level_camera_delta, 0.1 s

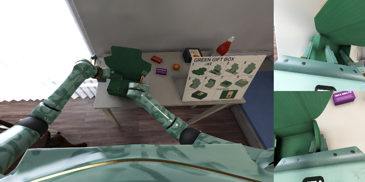R 26 559 369, 13 74 66, 98 -1 -19, 8. L -149 519 404, 43 80 41, 90 -39 -19, 41. Base. Camera 583, 0 86 50, 100 0 0

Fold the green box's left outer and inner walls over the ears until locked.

R502520500500499499499 L501512500509497516497 B500500500
